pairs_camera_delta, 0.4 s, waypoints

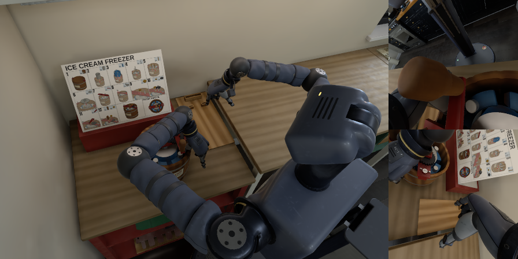R 108 -114 1097, 23 55 80, -95 -6 31, 68, tips 15 -10 124, 15 102 125, 6 44 74, -10 40 66, -21 39 60. L -2 123 1079, -17 55 82, -78 -58 23, 65, tips 15 6 123, 15 -104 124, 6 -44 74, -9 -40 66, -21 -39 60. Base. Camera 1063, 6 -62 -78

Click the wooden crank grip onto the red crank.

R: position x=-1 y=+0 z=+1 rotation rx=-0.1 ry=+0.0 rz=+0.0 grip=+1 thumb thumb_x=-1 thumb_y=+1 thumb_z=+0 index index_x=+0 index_y=+1 index_z=+0 middle middle_x=+0 middle_y=+0 middle_z=+0 ring ring_x=+0 ring_y=+0 ring_z=-1 little little_x=+0 little_y=+0 little_z=+0 | L: position x=+2 y=-1 z=-3 rotation rx=-0.7 ry=+0.5 rz=-0.5 grip=-1 thumb thumb_x=+0 thumb_y=+0 thumb_z=+1 index index_x=+0 index_y=+1 index_z=+1 middle middle_x=+0 middle_y=+0 middle_z=+1 ring ring_x=+0 ring_y=+0 ring_z=+0 little little_x=+0 little_y=+0 little_z=+0 | base forward=+0 left=+0 turn_left=+0.0
